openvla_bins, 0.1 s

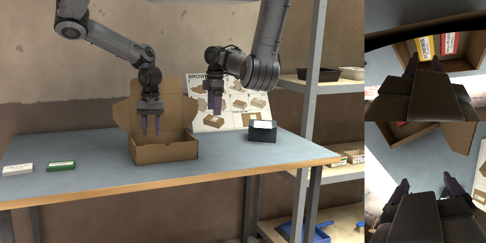R 126 -49 1307, 0 97 26, -13 -26 96, 91. L -118 39 1253, 0 96 27, 100 2 -5, 37. Base. Camera 467, 0 -97 -26

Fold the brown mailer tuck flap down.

128 128 128 128 128 128 247 128 125 125 127 142 133 99 128 128 128
